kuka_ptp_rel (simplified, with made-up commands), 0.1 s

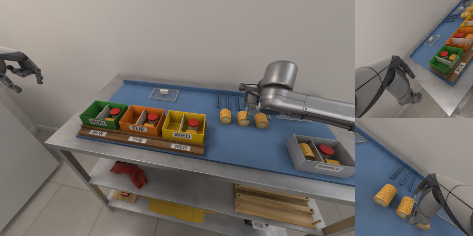R joints 58 70 -57 124 48 -83 80, 638 -290 79, 0 0 -100, 98 -21 0, 43, tips 12 10 134, 16 91 135, 7 47 80, -11 44 71. L joints 78 100 -66 100 115 -60 -12, 601 505 223, 0 -1 -100, -86 51 0, 28, tips 14 -20 134, 16 -82 135, 7 -47 80, -11 -44 71. Torso joints 631. Base. Head 0 42. Camera 138 1 487, 74 0 -67, 0 -100 0

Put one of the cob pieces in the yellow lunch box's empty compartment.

R: PTP_REL {A1 -0.77, A2 -0.05, A3 -0.11, A4 0.05, A5 -0.89, A6 0.77, A7 0.10}
R: GRIP(42.4)
L: GRIP(28.2)
